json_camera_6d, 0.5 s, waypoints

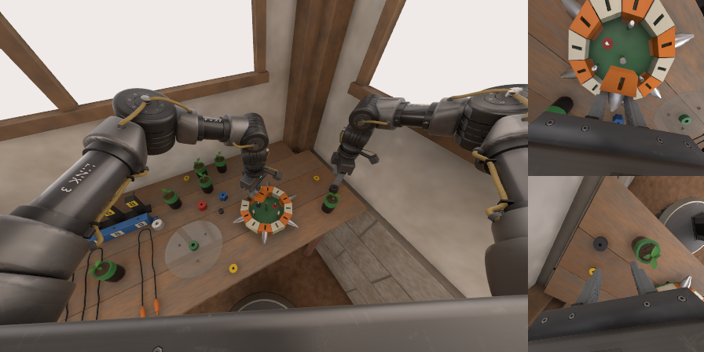R 296 2 718, -1 65 76, -22 74 -63, 50. L -33 62 695, 0 65 76, -55 63 -54, 29. Base. Head -3 50. Camera 1524, 0 -64 -77
{"right": {"position": [0.296, 0.002, 0.718], "rotation": [0.976, 0.170, -0.137, -0.218, 0.742, -0.634], "gripper": 0.050}, "left": {"position": [-0.033, 0.062, 0.695], "rotation": [0.834, 0.424, -0.354, -0.552, 0.635, -0.540], "gripper": 0.029}, "base": [0.000, 0.000, 0.000], "head": [-0.047, 0.874]}

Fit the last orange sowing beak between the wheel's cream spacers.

{"right": {"position": [0.329, 0.031, 0.799], "rotation": [0.974, 0.172, -0.147, -0.226, 0.747, -0.625], "gripper": 0.050}, "left": {"position": [-0.033, 0.067, 0.700], "rotation": [0.829, 0.428, -0.359, -0.559, 0.632, -0.536], "gripper": 0.027}, "base": [0.000, 0.000, 0.000], "head": [-0.046, 0.873]}
